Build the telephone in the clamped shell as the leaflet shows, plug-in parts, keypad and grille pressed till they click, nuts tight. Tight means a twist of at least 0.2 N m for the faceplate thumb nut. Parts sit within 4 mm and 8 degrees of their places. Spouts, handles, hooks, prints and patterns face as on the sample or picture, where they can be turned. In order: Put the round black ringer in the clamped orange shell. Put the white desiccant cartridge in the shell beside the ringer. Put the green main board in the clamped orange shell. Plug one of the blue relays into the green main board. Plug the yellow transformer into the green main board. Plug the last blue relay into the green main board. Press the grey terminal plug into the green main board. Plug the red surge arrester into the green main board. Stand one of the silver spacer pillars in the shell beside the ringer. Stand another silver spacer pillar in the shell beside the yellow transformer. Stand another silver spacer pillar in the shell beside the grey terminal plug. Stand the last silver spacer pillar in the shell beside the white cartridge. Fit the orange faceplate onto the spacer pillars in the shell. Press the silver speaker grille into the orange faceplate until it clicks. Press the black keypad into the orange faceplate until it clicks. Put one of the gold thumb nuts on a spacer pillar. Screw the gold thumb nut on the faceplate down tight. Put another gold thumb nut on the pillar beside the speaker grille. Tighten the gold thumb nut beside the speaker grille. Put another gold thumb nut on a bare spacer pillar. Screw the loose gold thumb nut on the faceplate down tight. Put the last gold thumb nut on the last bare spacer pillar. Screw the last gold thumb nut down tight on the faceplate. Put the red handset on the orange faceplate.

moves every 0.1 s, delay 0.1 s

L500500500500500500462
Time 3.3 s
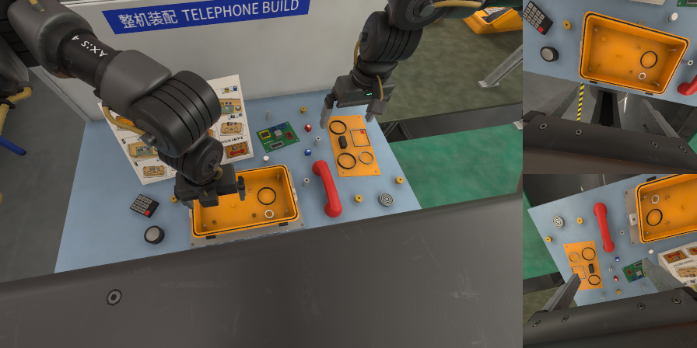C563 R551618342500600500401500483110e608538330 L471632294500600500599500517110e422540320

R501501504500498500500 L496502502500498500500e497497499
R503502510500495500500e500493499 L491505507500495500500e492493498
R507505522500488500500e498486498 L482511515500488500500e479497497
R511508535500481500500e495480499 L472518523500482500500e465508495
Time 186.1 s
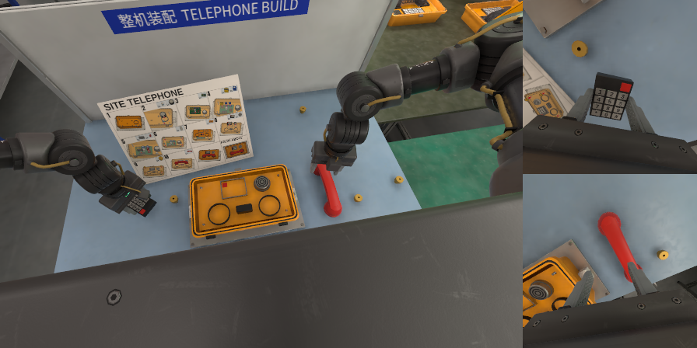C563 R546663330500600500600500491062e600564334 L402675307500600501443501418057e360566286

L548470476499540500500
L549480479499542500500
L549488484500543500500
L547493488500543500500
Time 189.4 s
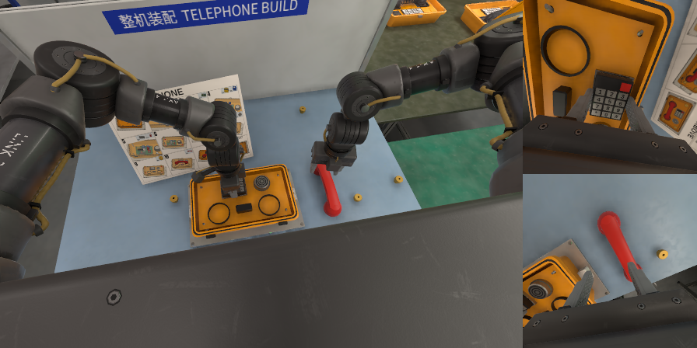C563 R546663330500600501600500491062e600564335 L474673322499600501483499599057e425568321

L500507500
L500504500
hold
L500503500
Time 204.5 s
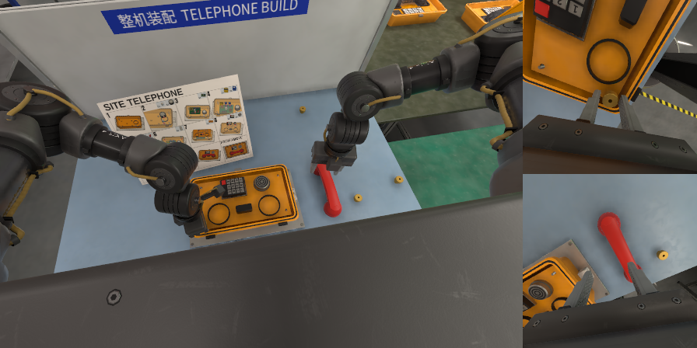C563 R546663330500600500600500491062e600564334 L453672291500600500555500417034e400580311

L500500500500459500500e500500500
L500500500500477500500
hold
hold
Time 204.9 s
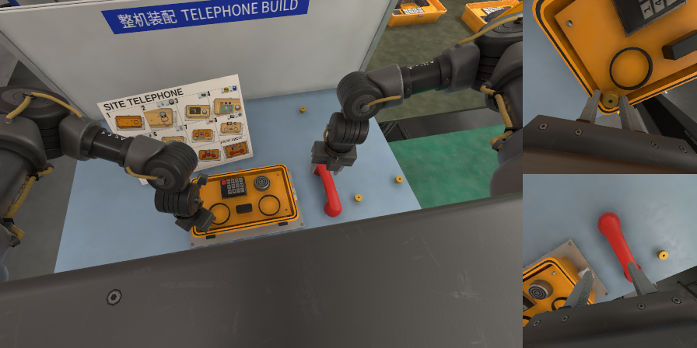C563 R546663330500600500600500491062e600564334 L453672291500600500588500452034e400580311

L500499500500500500500
hold
hold
L500500500500510500487
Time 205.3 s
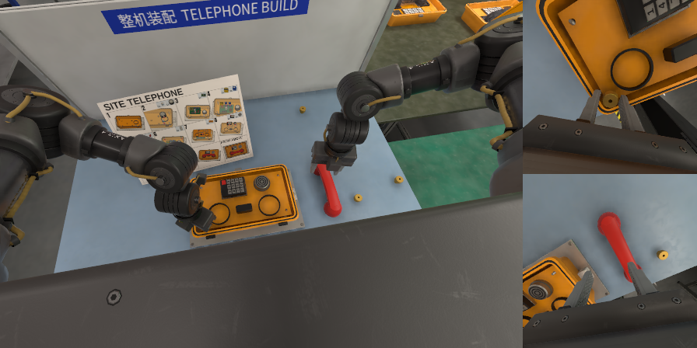C563 R546663330500600500600500491062e600564334 L453672291500600500588500452034e400580311

L500500500500522500500
L500500500500540500500
L499500500500555500500
L499500500500564500500
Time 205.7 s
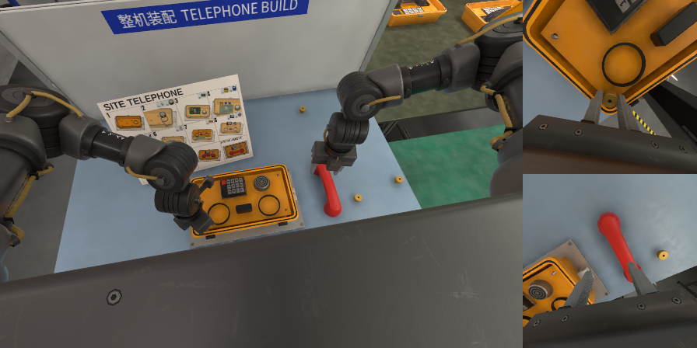C563 R546663330500600500600500491062e600564334 L453672291500600500565500424026e400580311

L499500500500566500500e504494503
L499500500500567500500
L499500500500567500500
L499500500500567500500e503494503
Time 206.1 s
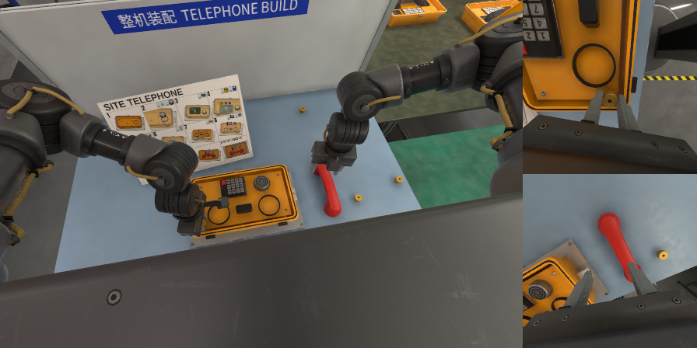C563 R546663330500600500600500491062e600564334 L453672291500600500484500401026e401578312

L499500500500567500500
L499500501500566500500
L499500501500566500500e503494503
L499500501500567500500
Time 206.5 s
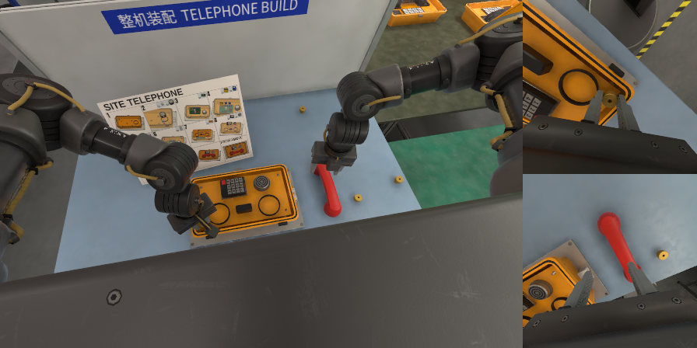C563 R546663330500600500600500491062e600564334 L453672291500600500408500460026e403576314

L499500501500567500500
L499500501500567500500e505494502
L500500501500567500500
L500500501500566500500
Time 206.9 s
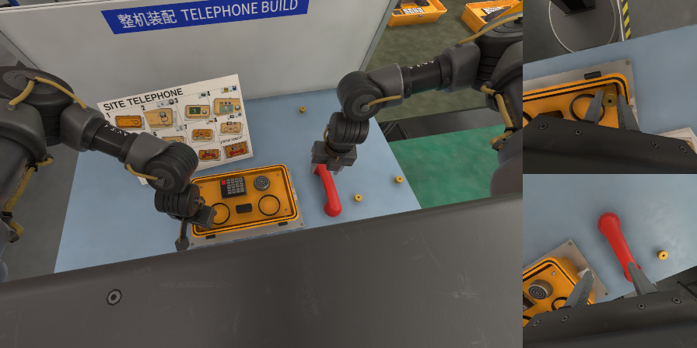C563 R546663330500600500600500491062e600564334 L453672291500600500411500546026e404574315

L500500501500567500500e504494503
L500500501500566500500
L500500501499567500500e498502499
L500500500499566500500
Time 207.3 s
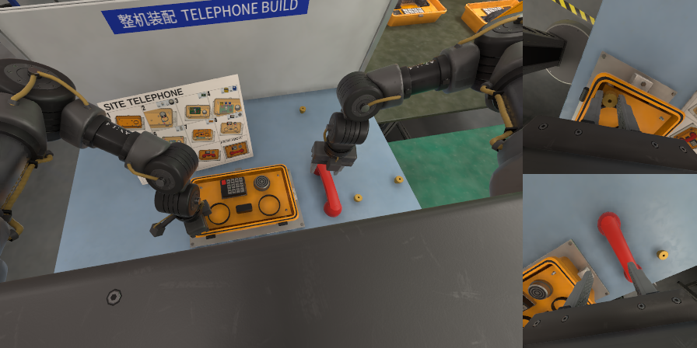C563 R546663330500600500600500491062e600564334 L453672291500600500479500598026e405572315

L500500500500567500500
L500500500500567500500
L500500500499567500500
L500500500499566500500
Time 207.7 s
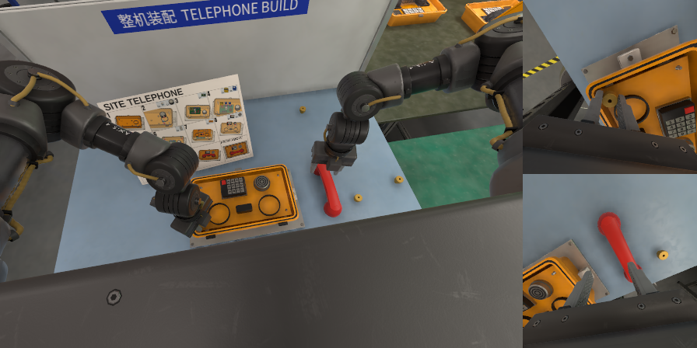C563 R546663330500600500600500491062e600564334 L453672291500600500554500584026e405573315

L500500500499564500500
L500500500500552500500e504494503
L500500500500537500500
L500500500500519500500
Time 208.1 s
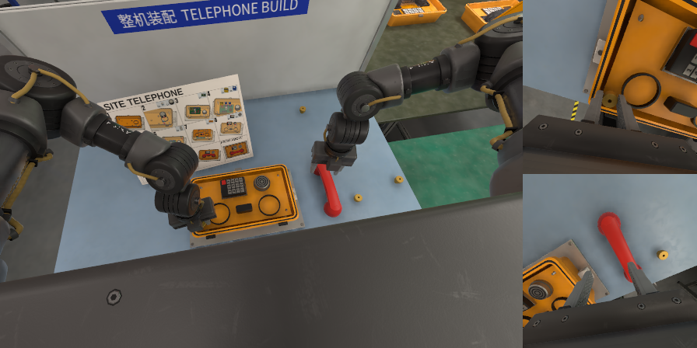C563 R546663330500600500600500491062e600564334 L453672291500600500597500523026e406571316

hold
L500500500500501500500
hold
hold
L500500500500488500510
